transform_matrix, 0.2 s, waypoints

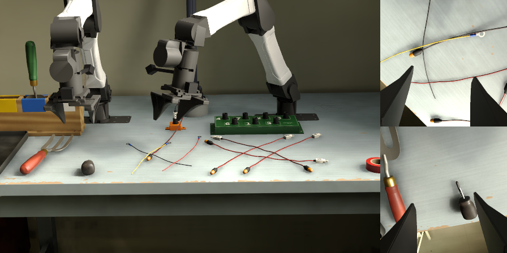R 398 -294 118, -2 0 -100, 5 100 0, 75. L 334 -62 101, 14 -19 -97, -60 77 -24, 75. Camera 1989 55 655, -94 -3 -33, -2 100 -2
right matrix: -0.999 0.047 -0.016 0.398 0.047 0.999 -0.002 -0.294 0.016 -0.003 -1.000 0.118; gripper: 0.075
left matrix: -0.788 -0.598 0.144 0.334 -0.615 0.766 -0.186 -0.062 0.001 -0.235 -0.972 0.101; gripper: 0.075

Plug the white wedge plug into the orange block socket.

done
